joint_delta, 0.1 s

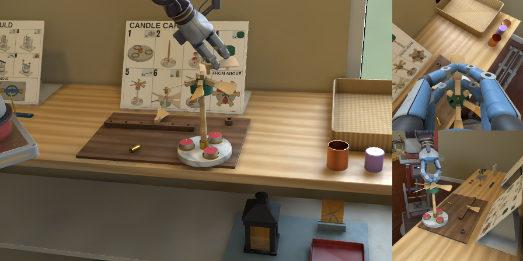R joints -1 32 120 20 -6 79, 754 1 280, 56 -2 -83, -13 -99 -6, 0, tips 18 -7 146, 18 6 146, -18 12 146, -18 -13 146. Torso joints 599. Base. Camera 59 -1078 731, 44 77 -45, 85 -52 -7

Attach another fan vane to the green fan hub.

R500509500474488526500t500503499i500496499m500497499r500503499 B500500500
